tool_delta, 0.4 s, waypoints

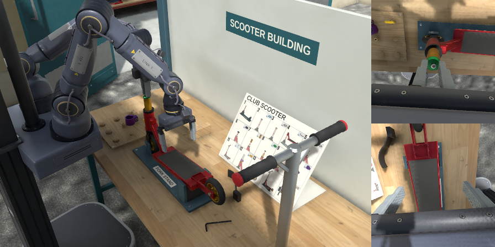R -61 762 1061, 6 99 -10, -84 0 -55, 110. L -192 691 1316, 0 100 0, 52 0 -85, 20. Base. Camera 1723, -3 54 84, 100 5 0

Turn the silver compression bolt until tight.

R500500500500500500501 L500500500499499404500 B500500500
